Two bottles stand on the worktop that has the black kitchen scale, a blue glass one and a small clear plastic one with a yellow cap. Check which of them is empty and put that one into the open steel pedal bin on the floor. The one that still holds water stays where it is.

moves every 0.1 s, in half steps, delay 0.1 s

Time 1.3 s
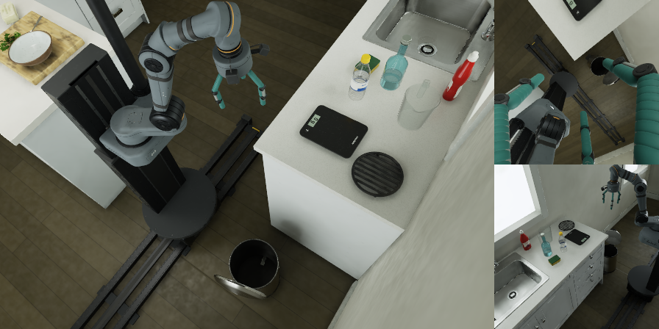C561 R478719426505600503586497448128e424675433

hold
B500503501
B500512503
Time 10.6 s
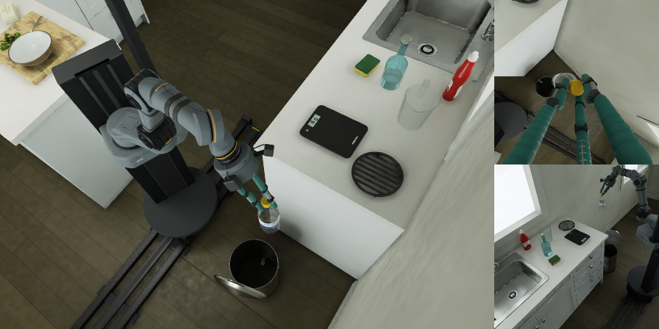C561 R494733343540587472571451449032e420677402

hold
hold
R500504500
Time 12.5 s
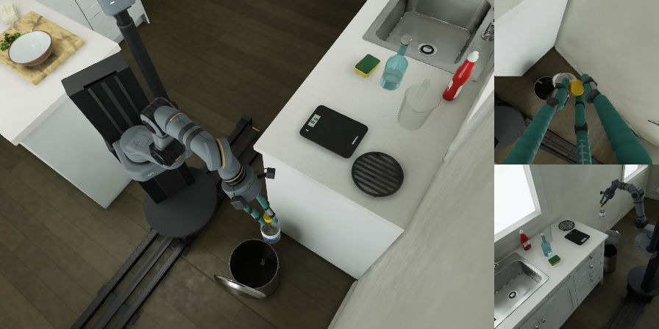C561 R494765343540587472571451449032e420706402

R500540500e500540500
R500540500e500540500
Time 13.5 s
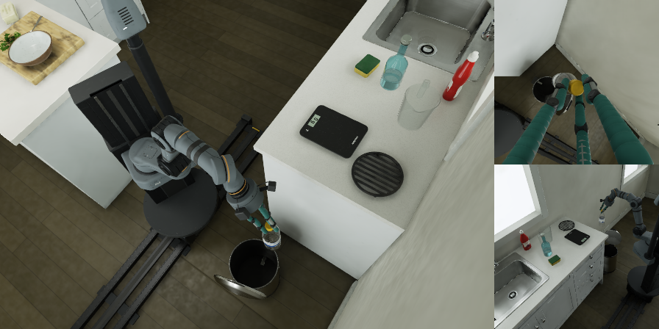C561 R494787343540587472571451449032e420729402

Re500510500
hold
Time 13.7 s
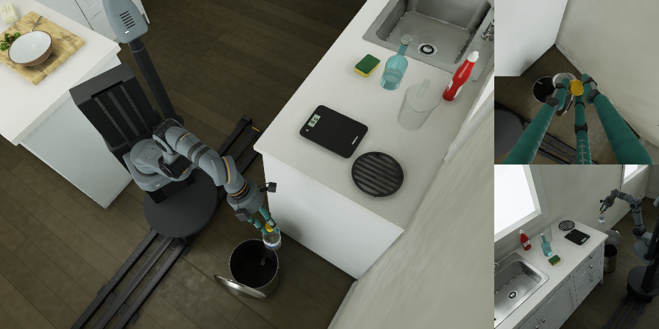C561 R494788343540587472571451449032e420732402

hold
R500506500
R496528501
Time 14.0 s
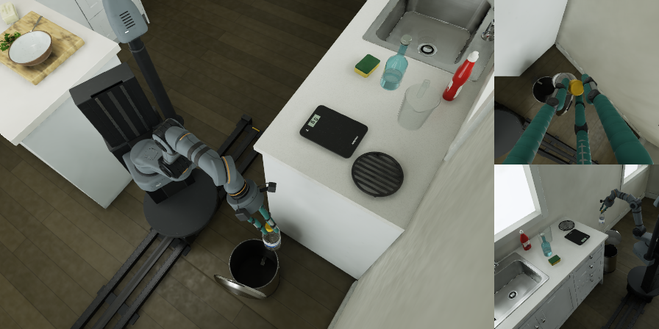C561 R494788343540587472571451449032e420732402

R492554501
R489580500500502500500
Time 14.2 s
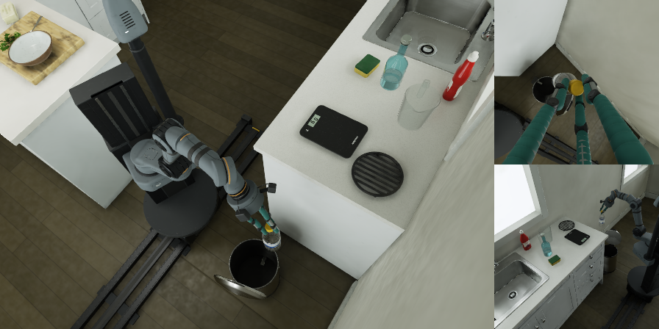C561 R493790343540587472571451449032e419732403

R487598499501502502500
R485606500
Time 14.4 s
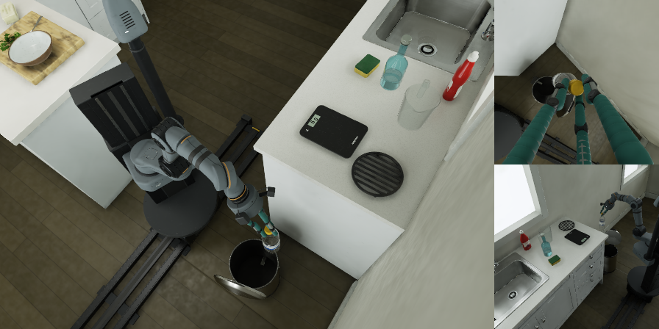C561 R492799343540587472571451449032e419731404

R483606500501502502500
R483604500
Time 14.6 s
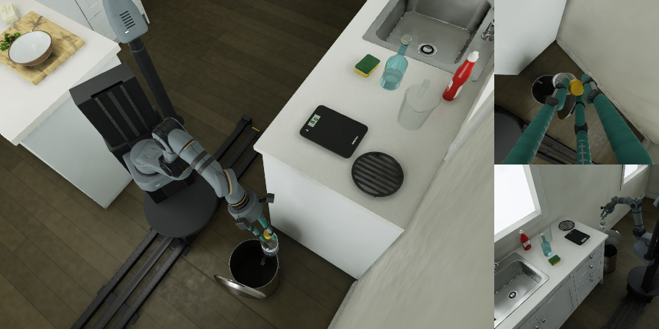C561 R491811343539588472571452449032e419732403

R485604500
R485606500503502501500
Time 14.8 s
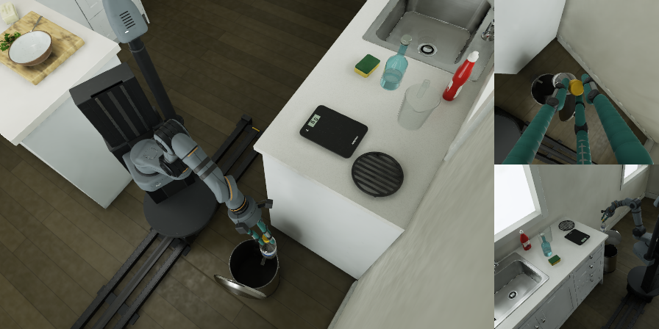C561 R489822343539588472571452448032e421733401

R485604500
R487588499
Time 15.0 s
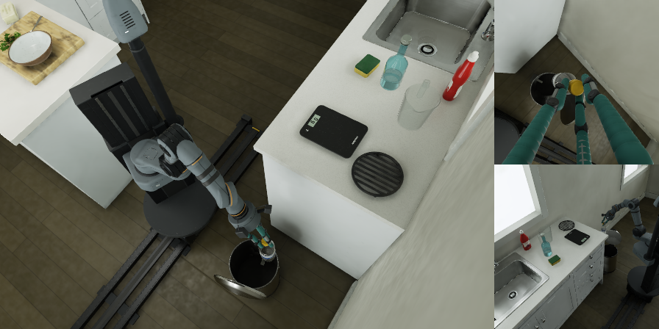C561 R487834343538588472571453447032e424735397

R489570500501500502500
R492564501
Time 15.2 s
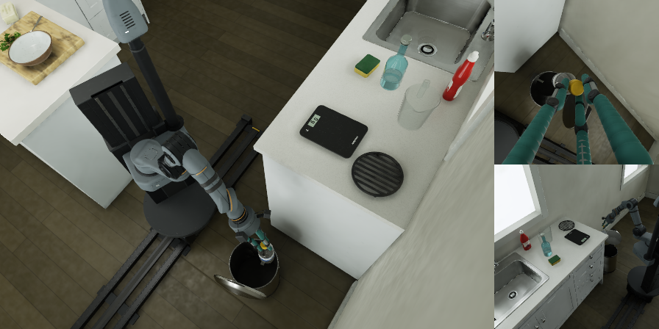C561 R486844343538588472570453447032e427737392

R491564499
R488564498500502500500
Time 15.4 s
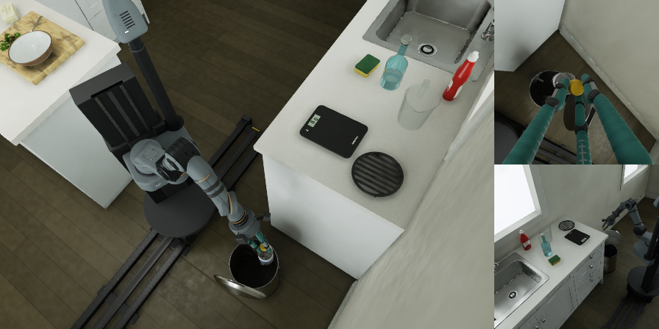C561 R485851343537589472571454447032e429740387

R489562500502502499500
R491574504e519548460
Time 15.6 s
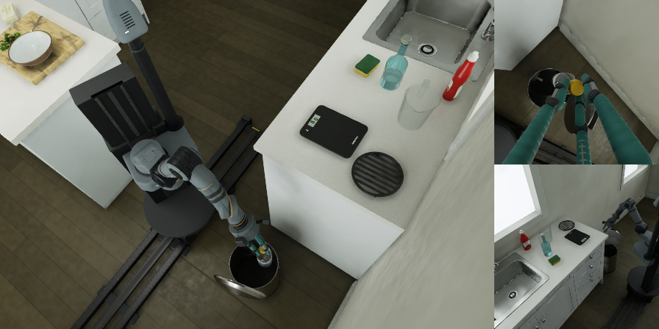C561 R483859343536589471570454446032e431743382

R490590502
R489602500502500499500
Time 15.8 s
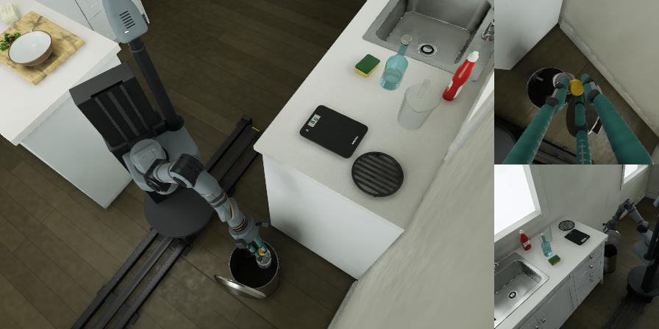C561 R482867343536589471570454446032e433748377

R486604501503500501500
R486604501
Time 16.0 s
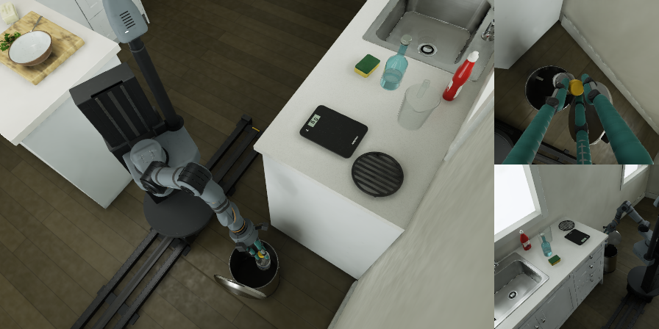C561 R481878343536589472570454446032e437757373

R487606501503502501500
R487606499
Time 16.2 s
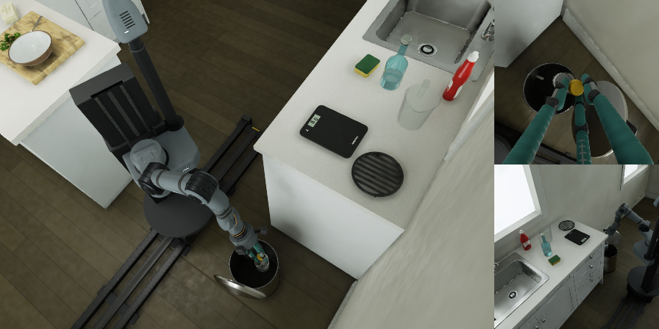C561 R479890343535589472571455445032e441766370

R485606500501502502500
R486604501
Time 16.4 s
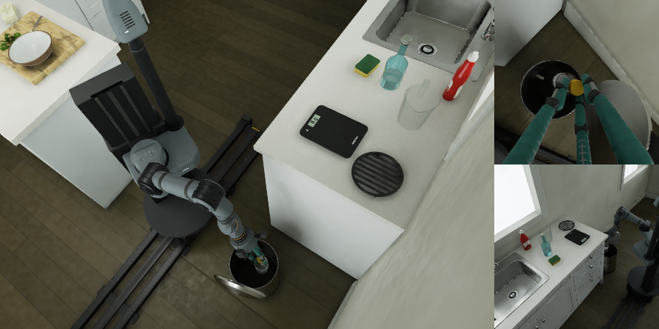C561 R478901343535590473570456444032e445776368

R487604501501502502500
R489606500
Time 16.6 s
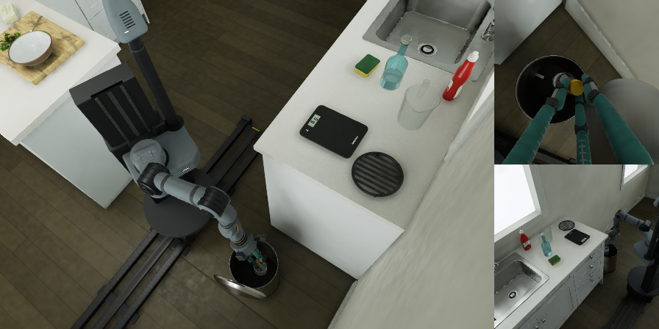C561 R476913343534590472570456444032e447788366

R491606499
R492606501
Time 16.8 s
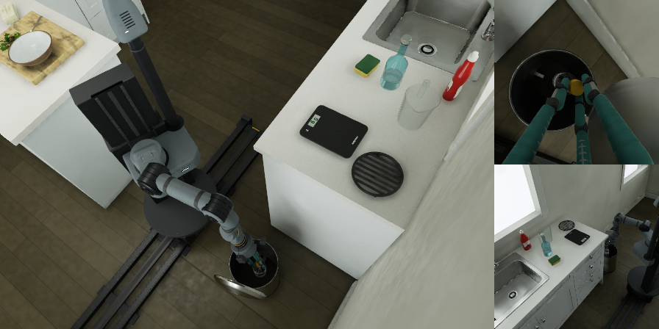C561 R475925343533590472570457443032e448799365

R494604500502502499500
R496604500
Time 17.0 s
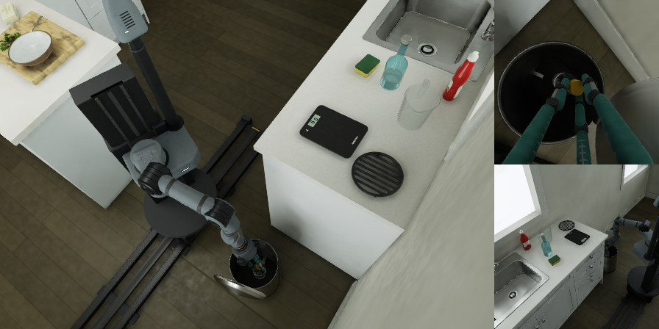C561 R474937343533590473570457443032e448811365

R496604500
R498596501
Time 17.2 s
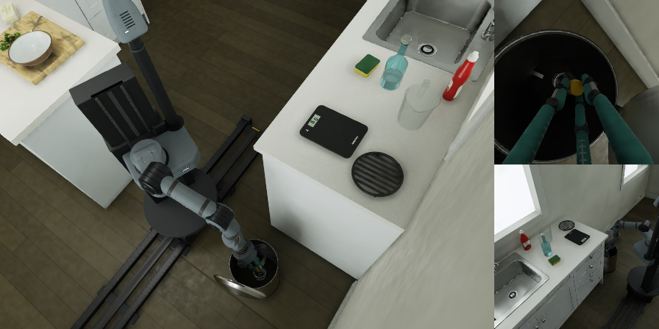C561 R473948343533591473570458442032e446822365

R498582501
R500562500
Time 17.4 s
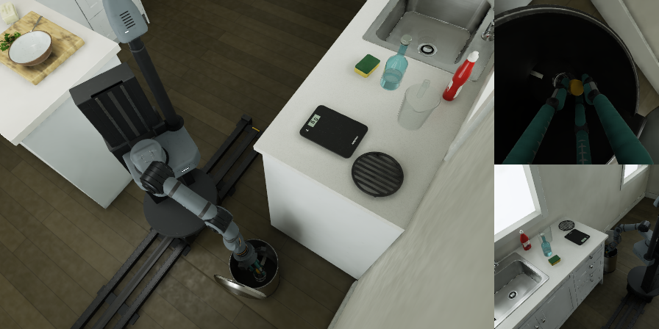C561 R473960343533591473570458442032e442834367

R503542501500500500500
R502528499
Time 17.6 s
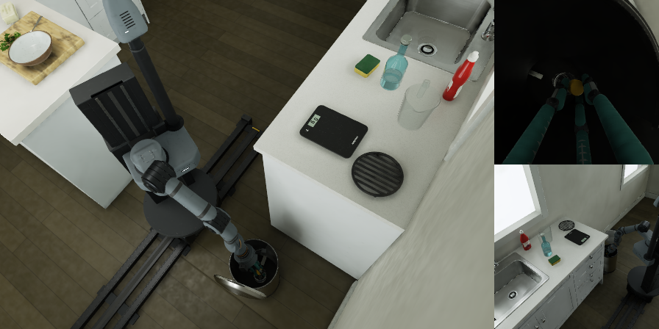C561 R472967343533591473570458442032e438842370

R500518500
R498510501
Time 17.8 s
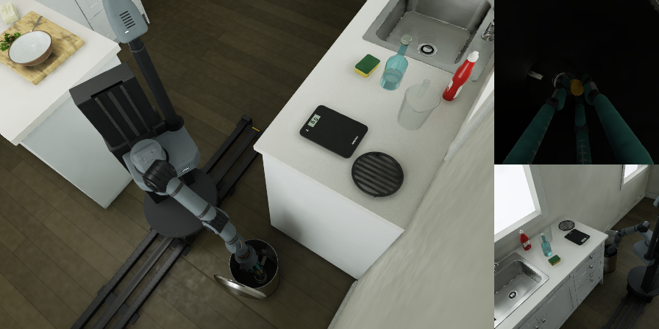C561 R473970343532591473570458442032e437846371

R500504500
hold
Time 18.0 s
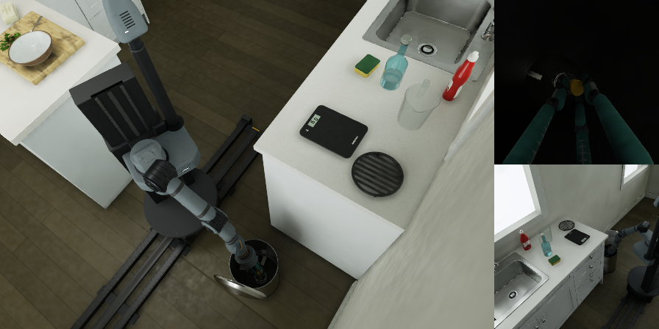C561 R473971343532591473570458442032e436847372

hold
R500504500500500500536
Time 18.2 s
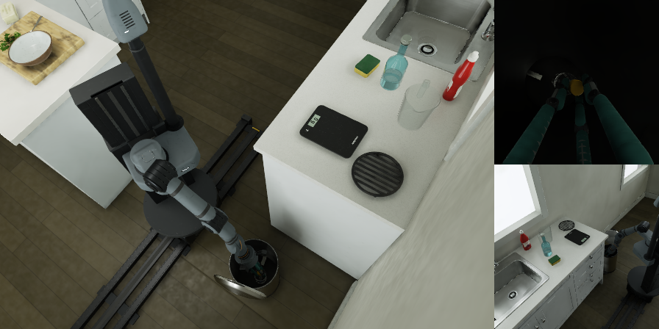C561 R473971343532591473570458442032e436847372

hold
hold
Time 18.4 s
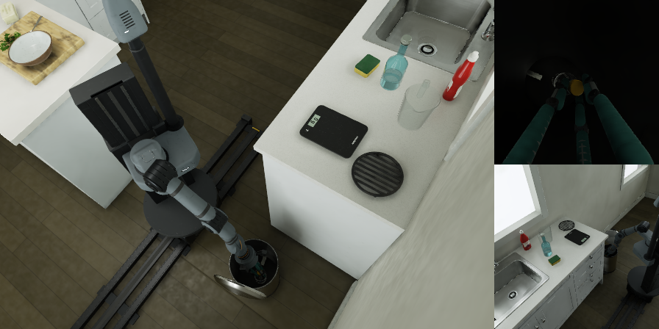C561 R473972343532591473570458442035e436847372

hold
hold
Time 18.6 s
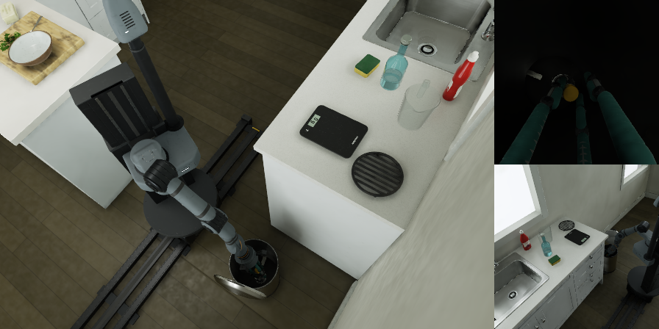C561 R472972343532591473570458442049e435848372

hold
hold
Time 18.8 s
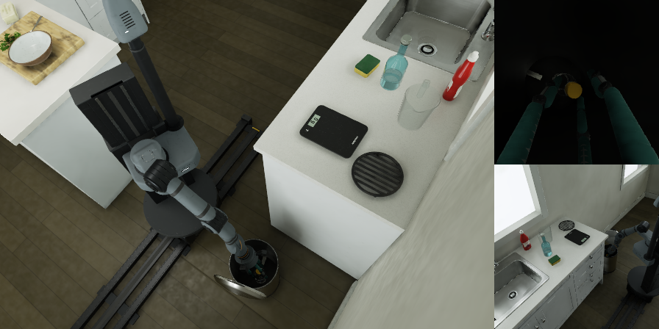C561 R473972343532591473570458442067e435848372

hold
R500496500
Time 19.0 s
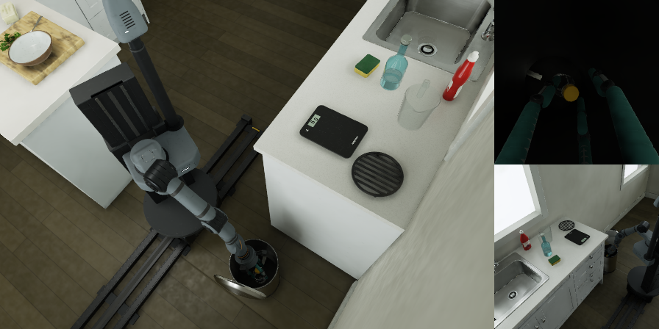C561 R473972343532591473570458442068e435848372

R499482503
R497464503
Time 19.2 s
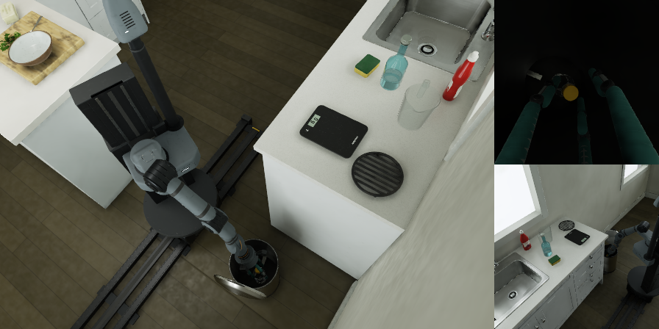C561 R473971343532591473570458442068e436847372

R495442504
R492422507
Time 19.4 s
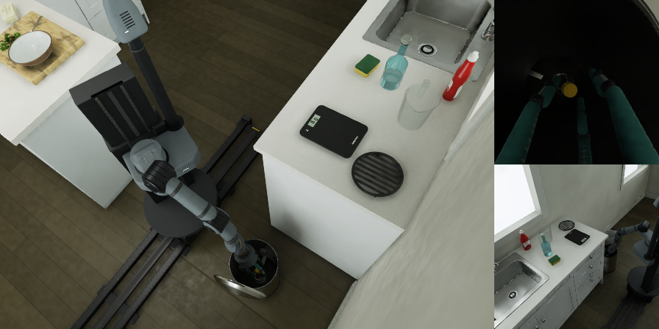C561 R472966344533591473569458442068e438843370

R488406509
R486398512
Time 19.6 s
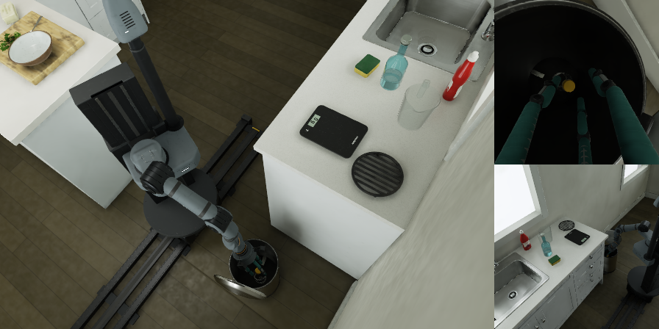C561 R471956345533590473569457442068e442833368

R483396516497500499500
R477396518
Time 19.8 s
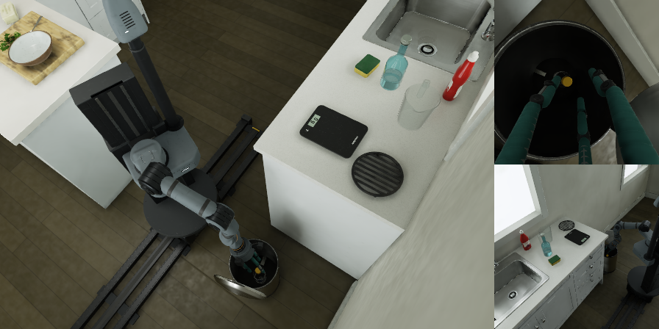C561 R470944346533590473569457442068e446821366

R474398521497502497500
R473402524496502495500
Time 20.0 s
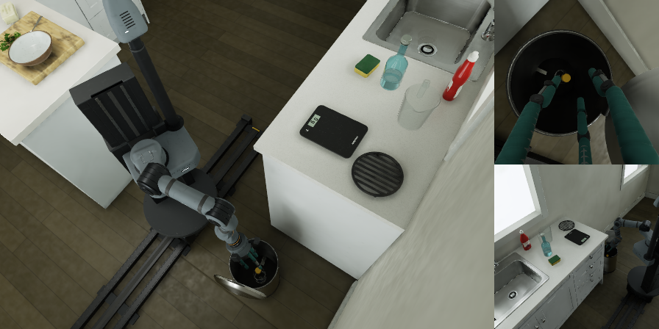C561 R467933348534590471569456443068e448810366

R474418521496500495500
R479438517497500497500
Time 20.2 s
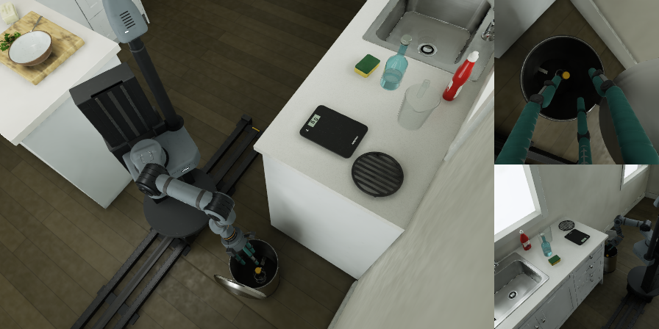C561 R464922351536588470568453443068e448801368

R488468509497500499500
hold
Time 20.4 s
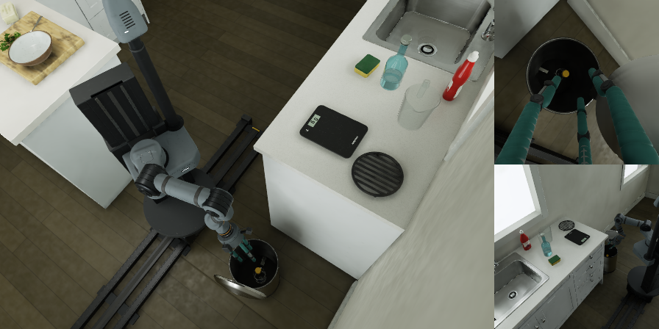C561 R462916353537588469567452444068e448795370

hold
hold
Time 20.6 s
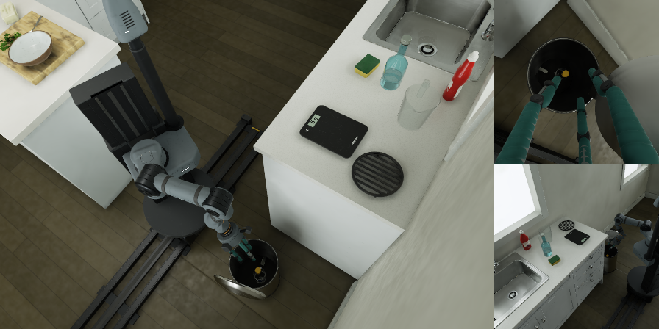C561 R462916353537588469567452444068e448794370

hold
hold
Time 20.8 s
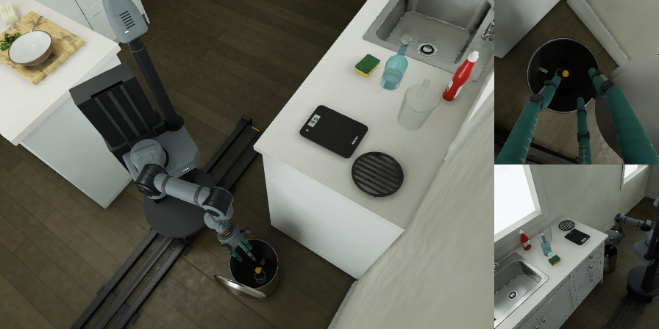C561 R462916353537588469567452444068e448794370

hold
hold
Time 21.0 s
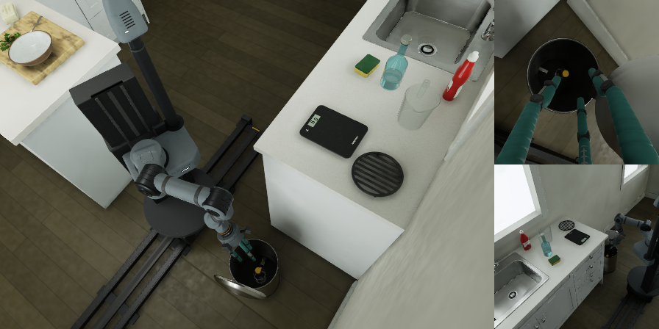C561 R462916352537588469567452444068e448794370

hold
hold
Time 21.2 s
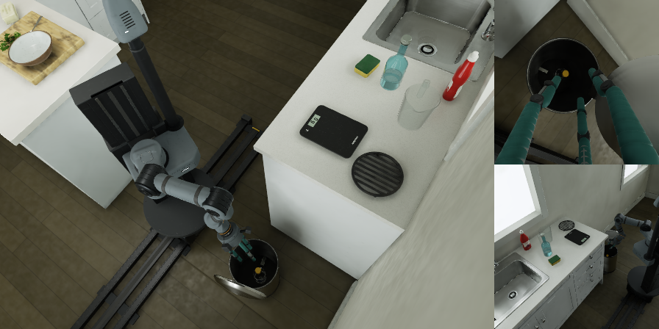C561 R462916353537588469567452444068e448794370

hold
hold
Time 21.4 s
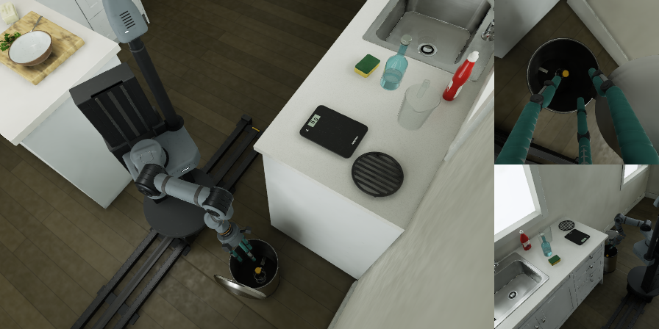C561 R462916353537588469567452444068e448794370

done
